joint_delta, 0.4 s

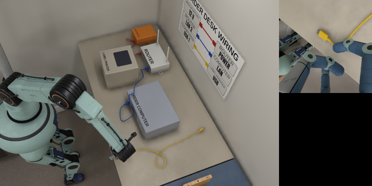R joints 46 51 89 26 58 25, 366 -298 46, -1 44 -90, 1 -90 -44, 33, tips 0 25 104, 21 12 132, -21 12 132. Torso joints 304. Base. Camera 285 -809 1308, 19 52 -83, 94 -33 1

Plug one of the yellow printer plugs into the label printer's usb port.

R460484550482408502502t500503498i500500500m500500500 B500500500
